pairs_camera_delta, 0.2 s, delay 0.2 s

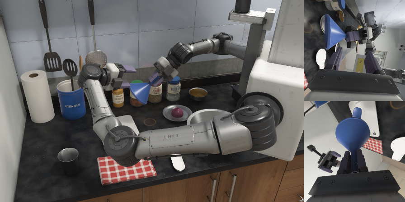R 7 -86 1267, -71 70 3, 66 66 36, 17. L -93 -97 1176, 78 -6 62, 36 -77 -53, 61. Base. Camera 849, 1 -84 -54

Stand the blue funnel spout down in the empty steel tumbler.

R: position x=+3 y=-19 z=-15 rotation rx=+4.3 ry=-15.9 rz=+3.4 grip=-3 | L: position x=-25 y=+21 z=+13 rotation rx=+12.6 ry=+11.2 rz=-3.6 grip=-6 | base forward=+0 left=+0 turn_left=+0.0
